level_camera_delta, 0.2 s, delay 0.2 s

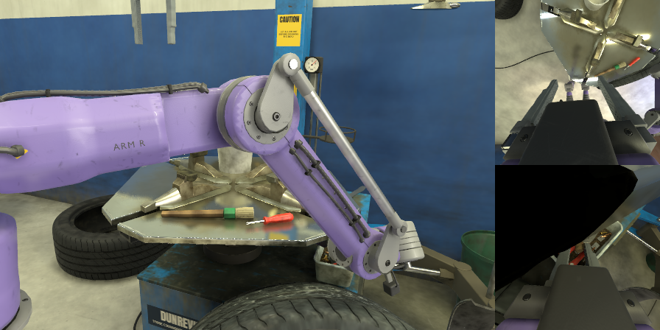R 243 459 760, -20 61 77, 94 -9 32, 26. L -218 -51 857, 0 100 0, 93 0 -37, 80. Camera 519, 1 28 96, 100 -2 0

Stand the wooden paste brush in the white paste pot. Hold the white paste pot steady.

R511472478499499500500 L500500500
